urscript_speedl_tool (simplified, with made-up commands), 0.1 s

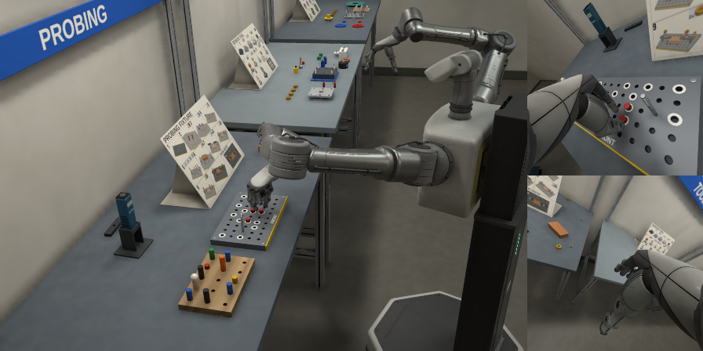R 446 702 2125, 0 100 0, -82 0 58, 104, tips 9 -10 133, 25 112 135, 7 113 135, -11 113 131. L -60 948 1508, 0 100 0, 85 0 53, 9, tips 16 -33 134, 17 -69 135, 7 -47 72, -11 -45 64. Base. Camera 1000, -3 48 87, 100 5 0

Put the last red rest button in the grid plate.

right: speedl(in_tool([0.000, 0.000, 0.000, 0.00, 0.00, 0.00]), a=5)
right: rq_move(0)
right: set_thumb([0.000, 0.000, 0.000])
right: set_index([0.000, 0.000, 0.000])
right: set_middle([0.000, 0.000, 0.000])
right: set_ring([0.000, 0.000, 0.000])
left: speedl(in_tool([0.001, 0.002, -0.174, 0.00, 0.00, 0.00]), a=5)
left: rq_move(232)
left: set_thumb([0.000, 0.000, 0.000])
left: set_index([0.000, 0.000, 0.000])
left: set_middle([0.000, 0.000, 0.000])
left: set_ring([0.000, 0.000, 0.000])
set_base([0.000, 0.000, 0.00])
